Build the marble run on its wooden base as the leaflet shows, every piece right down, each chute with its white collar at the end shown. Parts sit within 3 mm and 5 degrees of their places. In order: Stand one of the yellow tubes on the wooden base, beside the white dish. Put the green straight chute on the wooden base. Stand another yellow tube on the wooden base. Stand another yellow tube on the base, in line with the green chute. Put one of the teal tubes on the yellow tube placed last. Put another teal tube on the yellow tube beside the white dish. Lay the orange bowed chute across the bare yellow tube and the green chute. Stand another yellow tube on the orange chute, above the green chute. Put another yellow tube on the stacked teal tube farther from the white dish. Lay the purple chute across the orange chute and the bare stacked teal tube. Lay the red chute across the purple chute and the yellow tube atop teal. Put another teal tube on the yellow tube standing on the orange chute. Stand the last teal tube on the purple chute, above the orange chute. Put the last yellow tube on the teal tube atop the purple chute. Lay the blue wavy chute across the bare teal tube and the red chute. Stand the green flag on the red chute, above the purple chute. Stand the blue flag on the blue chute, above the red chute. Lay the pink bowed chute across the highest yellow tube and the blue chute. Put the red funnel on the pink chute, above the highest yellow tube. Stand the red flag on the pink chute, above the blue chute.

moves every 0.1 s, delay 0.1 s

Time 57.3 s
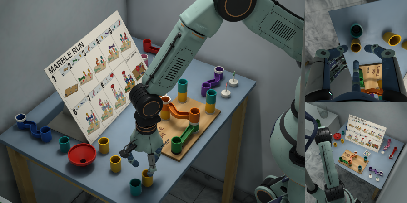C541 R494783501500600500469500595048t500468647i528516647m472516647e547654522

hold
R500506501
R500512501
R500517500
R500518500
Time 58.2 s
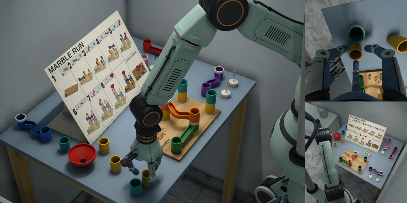C541 R494793501500600500469500595047t500469647i527516647m472516647e542660521

Rt500505500i496498500m504498500
Rt500503501m502499501
Rt500504498i494496498m506497498
Rt500516491i478487487m522487487
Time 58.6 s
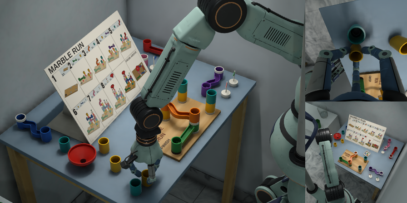C541 R494794501500600500469500595033t500476646i521513646m479512646e542661521

Rt500526485i467481476m533481475
Rt500526485i468482476m533481475
R500499500i469482478
R501492501m532482477
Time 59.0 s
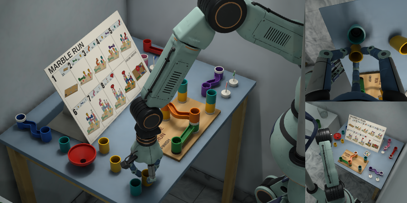C541 R494794501500600500469500595027t500478644i518511644m481510644e542661521

R502483503t500525486
R507475510500501500500
R513471518500502500500
R519471527500503500500
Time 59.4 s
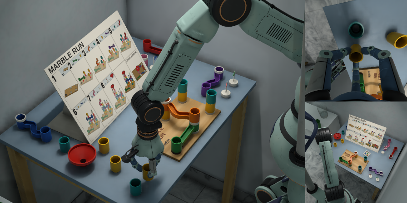C541 R495787503500600500469500595027t500478644i518511644m481510644e545656523

R523474533501504499500
R526477536501506499500
R527480537500507499500
R527482538500507499500
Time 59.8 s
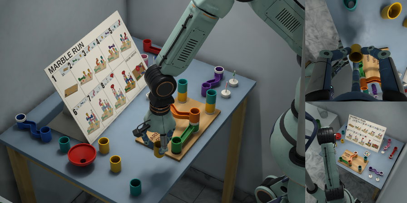C541 R506775519499600500477500597027t500478644i518511644m481510644e558641534

R527483539500507499500
R527485539501507500500
R528486539501507500500
R529486540500506499500
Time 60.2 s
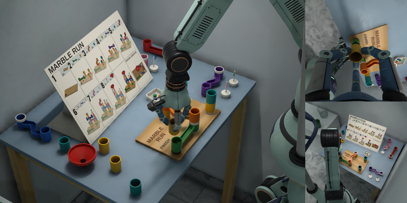C541 R516768534499600500486500599027t500478644i518511644m481510644e567634541

R528486539500505499500
R524489535501503499500
R521493530501502499500
R516497522
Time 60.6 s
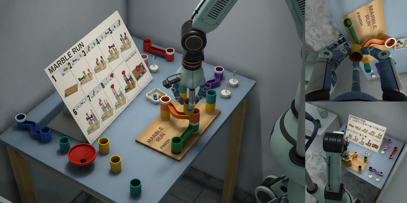C541 R529762552499600499494501600027t500478644i518511644m481510644e580628548

R509500514i470483479m532482476
R504501507
R501501502
hold
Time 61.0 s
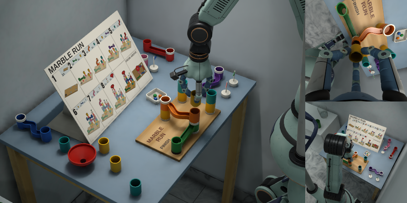C541 R533762558500600500494500600027t500478644i518511644m481510644e582627549

hold
hold
R500507500500500501500
R500514500500500502500
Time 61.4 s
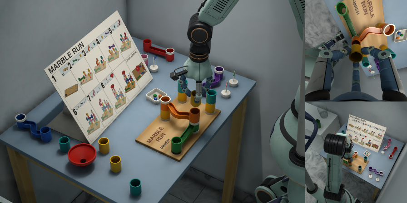C541 R533762558500600500494500600027t500478644i518511644m481510644e581628550

R500515501
R501513500
R501510500
R500507500
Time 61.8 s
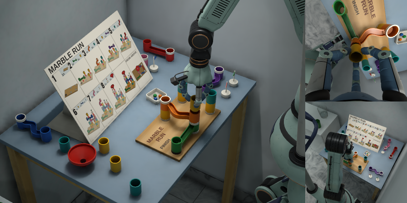C541 R533769558498600500494500600027t500478644i518511644m481510644e576630551

R500505500
R500505500
R500504500
R500503500
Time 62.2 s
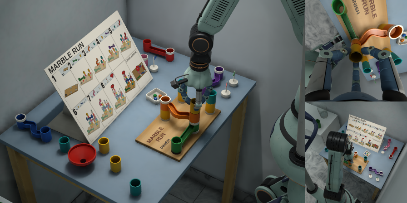C541 R533771558498600500494500600027t500478644i518511644m481510644e575631551

R500503500
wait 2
R500501500t500513494i484491492m518490490
Rt500501500i499500500m501500500
R500501500t500498500i502501500m498501500
Rt500496500i503502500m497502500
Rt500496500i503501500
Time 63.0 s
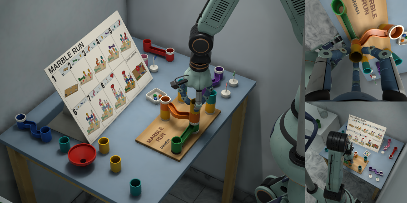C541 R533771558498600500494500600031t500476645i520512645m479512644e575631551

R500499500i502501500m498501500
R500491500i503502501m497502501
R499484499t500497501i504502501m496502501
R493478495t500496502m496503502
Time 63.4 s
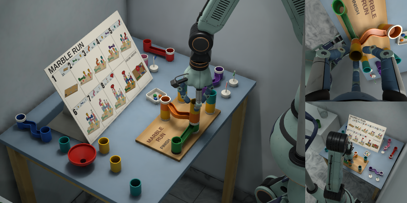C541 R533769558498600500494500600038t500473645i523514645m477513645e576630551

R485477490t500496502i504502501m496502502
R473484483500501500500t500497501
R462492477499502499500
R457499473499503499500m499501500
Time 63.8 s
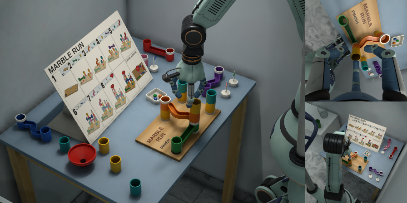C541 R522760550499600500496500600047t500468646i527516646m473515647e577629547

R456503472500504500500
R458506473500504500500
R458509474500504500500
R458510474500504501500
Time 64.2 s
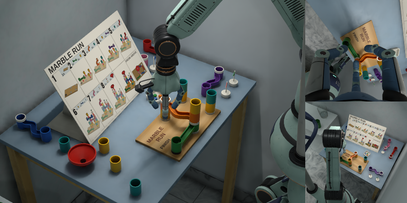C541 R503763538500600500502500600048t500468646i528516646m472516647e563637542

R458511474499505501500
R458513473499505500500
R459515474500504500500
R459517475500503501500
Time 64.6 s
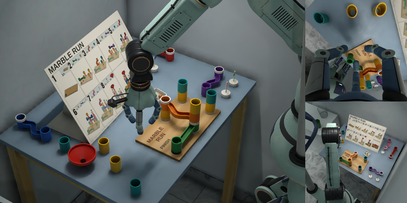C541 R485768526501600500509500600048t500468646i528516646m472516647e550649536

R461520476500502501500
R467523479
R474525484499501501500
R484522491
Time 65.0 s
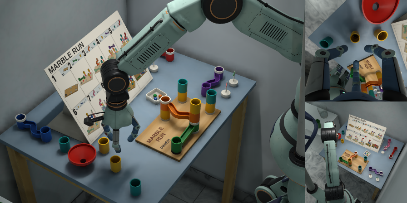C541 R472777517501600501511499599048t500468646i528516646m472516647e541660531

R494516497
R498508499500500501500
hold
hold
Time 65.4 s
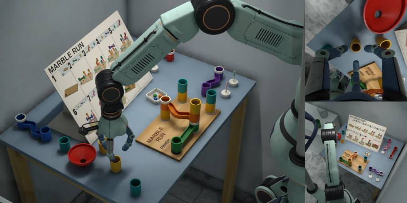C541 R469782516500600500512500599048t500468646i528516646m472516647e537667529

hold
hold
R501506500
R500513500
R500518500
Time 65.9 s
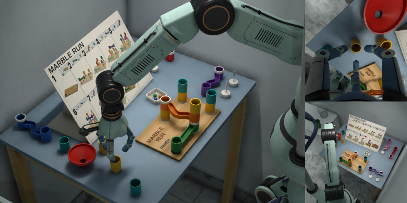C541 R469785516500600500512500599048t500468646i528516646m472516647e536669529

R500519500
R500518500
R500515501t500505500i496497500m505497500
R500510501t500503499i497498499m504498499
